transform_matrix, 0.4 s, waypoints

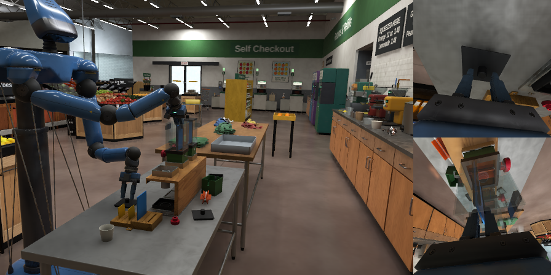R 665 181 401, 1 56 -83, -100 1 -1, 16. L 450 -5 43, 1 -34 -94, 100 4 0, 40. Base. Camera 1202 -1375 634, -24 95 -18, 97 25 3
right matrix: 0.000 -1.000 0.011 0.665 -0.832 0.006 0.555 0.181 -0.555 -0.009 -0.832 0.401; gripper: 0.016
left matrix: -0.032 0.999 0.014 0.450 0.939 0.035 -0.343 -0.005 -0.343 0.002 -0.939 0.043; gripper: 0.040
base: 0.000 0.000 0.000

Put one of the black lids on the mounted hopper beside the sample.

right matrix: -0.005 -1.000 0.004 0.665 -0.831 0.006 0.556 0.181 -0.556 0.000 -0.831 0.402
left matrix: -0.043 0.999 0.011 0.450 0.938 0.044 -0.343 -0.010 -0.343 -0.005 -0.939 0.029
base: 0.000 -0.001 0.000
